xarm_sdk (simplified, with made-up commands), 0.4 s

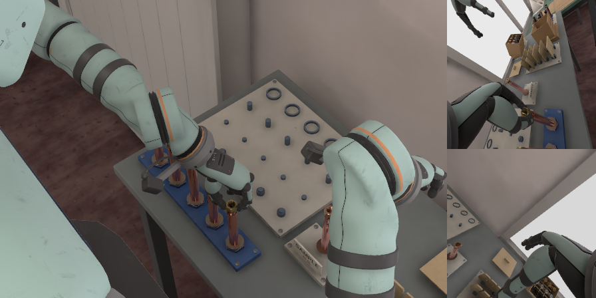R 448 -130 269, 0 0 -100, 100 0 0, 81, tips 13 -10 103, 18 89 104, 3 90 105. L 345 89 120, 1 1 -100, -70 72 1, 5, tips 14 -27 104, 13 -51 105, 5 -36 56. Base. Camera 2 -404 998, 35 52 -78, 80 -60 -4
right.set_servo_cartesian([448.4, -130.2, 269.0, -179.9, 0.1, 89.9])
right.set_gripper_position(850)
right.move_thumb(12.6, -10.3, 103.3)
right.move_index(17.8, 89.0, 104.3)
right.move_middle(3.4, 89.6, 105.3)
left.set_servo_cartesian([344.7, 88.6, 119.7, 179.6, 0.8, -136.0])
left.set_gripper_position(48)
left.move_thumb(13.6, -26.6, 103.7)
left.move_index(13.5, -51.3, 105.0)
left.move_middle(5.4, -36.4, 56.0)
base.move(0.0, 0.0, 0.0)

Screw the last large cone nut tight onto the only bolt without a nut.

right.set_servo_cartesian([448.7, -130.2, 269.0, -179.9, 0.1, 90.0])
left.set_servo_cartesian([346.1, 89.1, 119.6, 179.9, 0.0, -178.9])
left.set_gripper_position(0)
left.move_thumb(13.6, -36.6, 101.7)
left.move_index(15.0, -41.3, 101.6)
left.move_middle(5.4, -36.4, 54.3)
base.move(-0.1, 0.0, 0.0)
